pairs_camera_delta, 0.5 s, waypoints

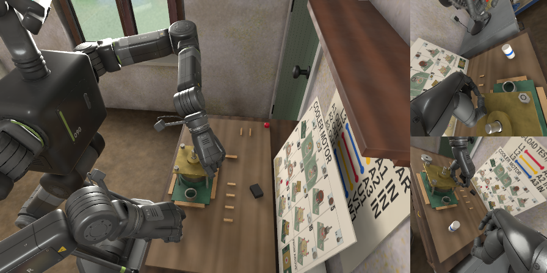R -93 221 606, 3 71 70, 89 -34 31, 9, tips 17 30 106, 18 65 108, 6 43 74, -10 40 66, -21 39 59. L 11 106 803, 15 67 73, -38 -64 66, 2, tips 21 -34 107, 18 -58 109, 6 -45 63, -10 -42 56, -22 -42 51. Base. Camera 744, -3 -71 -70

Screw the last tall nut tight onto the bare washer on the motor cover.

R: position x=+0 y=+0 z=+0 rotation rx=-0.1 ry=+0.3 rz=+0.3 grip=+1 thumb thumb_x=+0 thumb_y=+0 thumb_z=+0 index index_x=+1 index_y=+1 index_z=+0 middle middle_x=+0 middle_y=+0 middle_z=+0 ring ring_x=+0 ring_y=+0 ring_z=+0 little little_x=+0 little_y=+0 little_z=+0 | L: position x=-2 y=+3 z=+0 rotation rx=+0.1 ry=+9.4 rz=+9.1 grip=-2 thumb thumb_x=-1 thumb_y=-25 thumb_z=-19 index index_x=+6 index_y=+27 index_z=-23 middle middle_x=+0 middle_y=+0 middle_z=+0 ring ring_x=+0 ring_y=-1 ring_z=+0 little little_x=+0 little_y=+0 little_z=+0 | base forward=+0 left=+0 turn_left=+0.0
